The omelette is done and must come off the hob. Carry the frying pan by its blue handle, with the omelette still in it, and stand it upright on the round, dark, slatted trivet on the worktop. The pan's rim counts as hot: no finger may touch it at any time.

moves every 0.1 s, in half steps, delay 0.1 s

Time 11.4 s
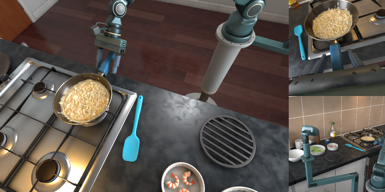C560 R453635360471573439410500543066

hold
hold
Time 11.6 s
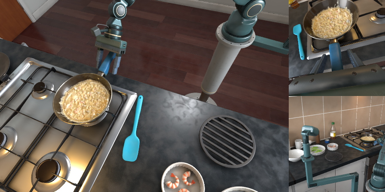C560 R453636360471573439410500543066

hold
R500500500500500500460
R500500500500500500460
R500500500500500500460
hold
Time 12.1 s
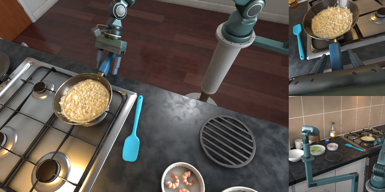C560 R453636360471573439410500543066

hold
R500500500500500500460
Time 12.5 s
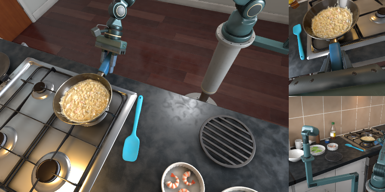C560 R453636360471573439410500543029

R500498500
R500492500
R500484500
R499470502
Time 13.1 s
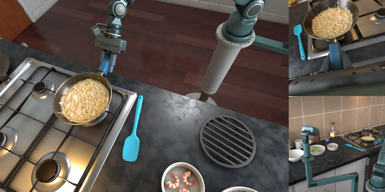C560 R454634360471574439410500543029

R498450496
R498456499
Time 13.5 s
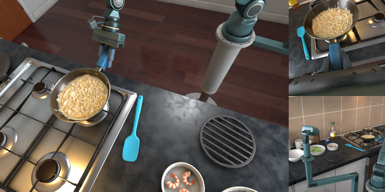C560 R454627360472576441410500543029

hold
R500496497491500505500
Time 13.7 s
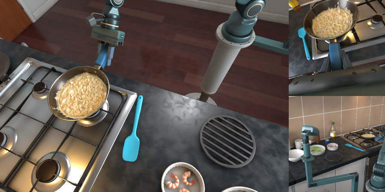C560 R453625361472575441410500543029

hold
R500496500491500505500
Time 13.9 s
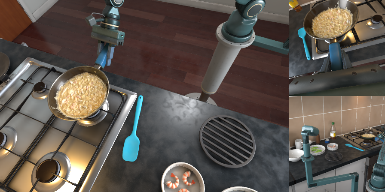C560 R453625361472575441410500543029

hold
R500494500492498504500
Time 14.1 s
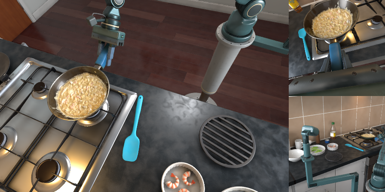C560 R454625360471574440410500543029

R498494499492498504500
R498494499492500504500
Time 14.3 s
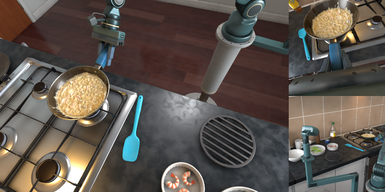C560 R454625360471574439410500543029

hold
hold
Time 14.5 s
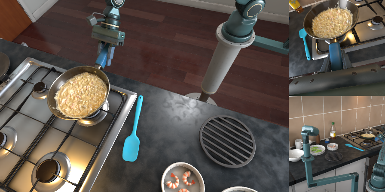C560 R453625360471574439409500543029

hold
R500496500
R503496500
R508494496492498504500
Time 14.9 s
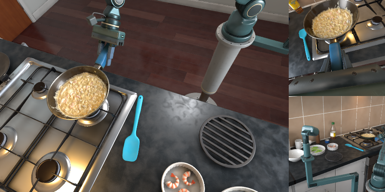C560 R453625360471574439410500543029

R522490492492496504500
R538488485492494504500
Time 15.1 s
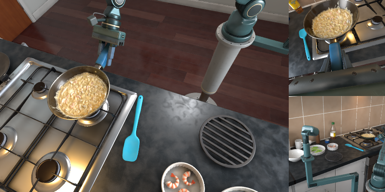C560 R454625360471573439410500543029

R559488479495494503500
R580486472495492503500
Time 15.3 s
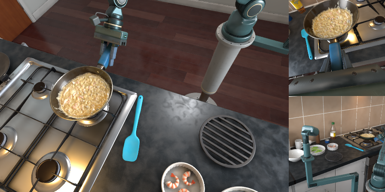C560 R457625359472573438409500541029

R596486468495490503500
R607486464493486502500
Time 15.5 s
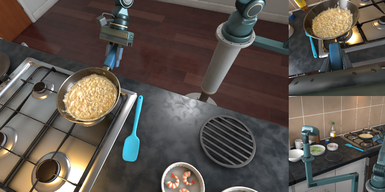C560 R464624357473573437408500539029

R609490463493486502500
R611492462493486502500
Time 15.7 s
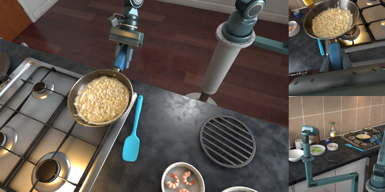C560 R474623353475573436407499536029

R611494462495486503500
R614494462494484501500
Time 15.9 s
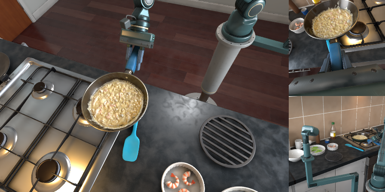C560 R485623350478573435405499531029

R613494461494482501500
R614494462493482502500
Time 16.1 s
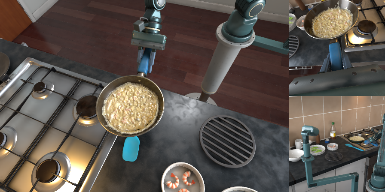C560 R495622346481573435404499527029

R614496462493482502500
R613496464493482502500
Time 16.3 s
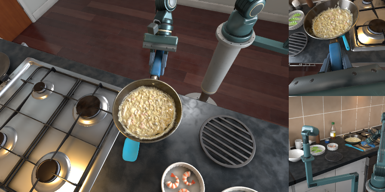C560 R506622343485573434402499521029

R614496462494480501500
R611494462494482501500
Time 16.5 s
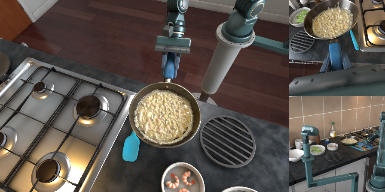C560 R517623339489573433401499515029

R614496462493482499500
R614500462492482501500
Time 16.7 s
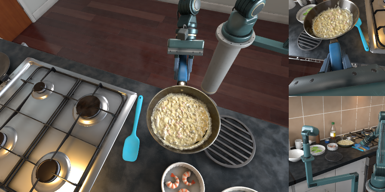C560 R525622337492574433401499511029

R607514464492482501500
R596534468493484499500
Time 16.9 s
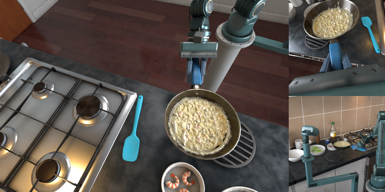C560 R536623333496573432400499505029

R574552476493486499500
R551562485493486499500
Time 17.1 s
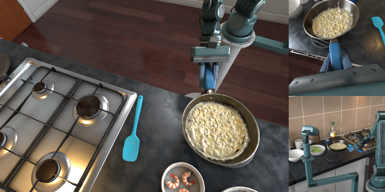C560 R548626329500573432400498498029

R528558492494486501500
R513550497494488501500
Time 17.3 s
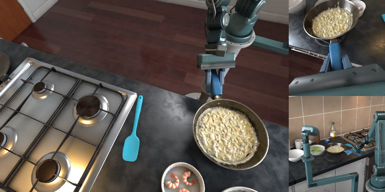C560 R554632327503573432400498494029

R505536497493490499500
R503522500493492499500
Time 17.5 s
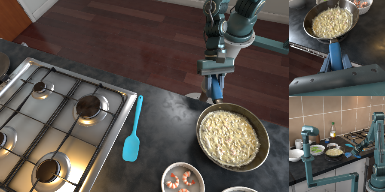C560 R555636327505573432400498490029

R500512500
R500508500494496498500
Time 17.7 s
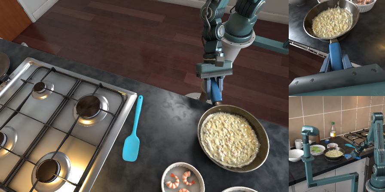C560 R556640327508573432401498487029

R500506500
R500502500498498499500
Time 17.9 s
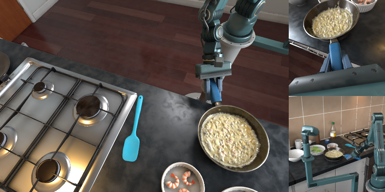C560 R556641327509572431401499486029

R503500500
hold
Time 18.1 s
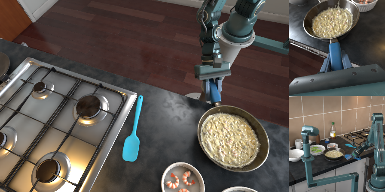C560 R555642327510572431401499485029

hold
R500498500494500501500
hold
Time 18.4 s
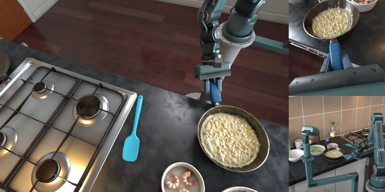C560 R556642327510572431401499485029

hold
R500496500
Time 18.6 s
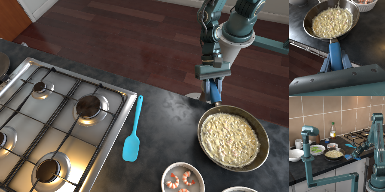C560 R556642327509571431401499486028

R500498500494500501500
hold
hold
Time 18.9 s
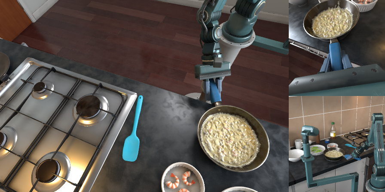C560 R556642327509571431401499486028

R500496500
R500496500494500501537
R500500500501500498500
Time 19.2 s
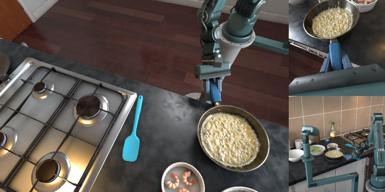C560 R556642327509571430401499486028

hold
R500500500500500500500
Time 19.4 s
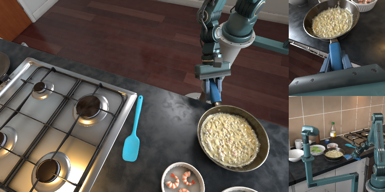C560 R556642327510572431401499486029

hold
hold
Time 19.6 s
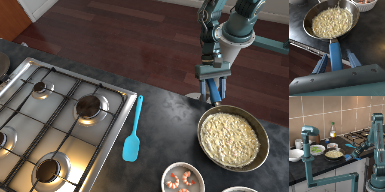C560 R556642327509572431401499486065

hold
R501496498500500500500
R501486498504498498500
